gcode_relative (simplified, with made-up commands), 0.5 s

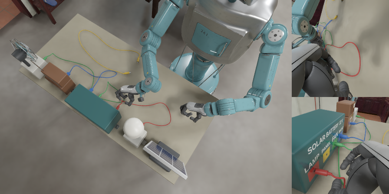R 697 -205 819, 57 0 -82, 0 -100 0, 14, tips 17 27 106, 18 67 107, 7 44 74. L 585 124 866, 45 0 -89, 0 100 0, 12, tips 17 -28 106, 17 -66 107, 6 -43 74. Base. Camera 911 80 1841, -29 -18 -94, -57 82 1

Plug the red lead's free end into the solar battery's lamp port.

T1 G91 G1 X17.2 Y-8.6 Z-12.7 A0.0 B0.0 C0.0 S10.7
T1 M100 (thumb) -0.4 2.1 -0.5
T1 M100 (index) 0.0 -1.2 -0.1
T1 M100 (middle) -1.0 0.0 -0.1
T2 G91 G1 X0.0 Y0.0 Z0.0 A0.0 B0.0 C0.0 S12.3
